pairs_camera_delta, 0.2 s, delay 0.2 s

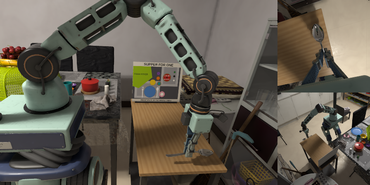R 191 224 609, -7 91 41, 9 41 -91, 6. Base. Camera 1248, 6 -91 -41

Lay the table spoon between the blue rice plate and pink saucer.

position x=-4 y=-21 z=-3 rotation rx=-0.3 ry=-0.8 rz=-0.7 grip=-6 | base forward=+0 left=+0 turn_left=+0.0
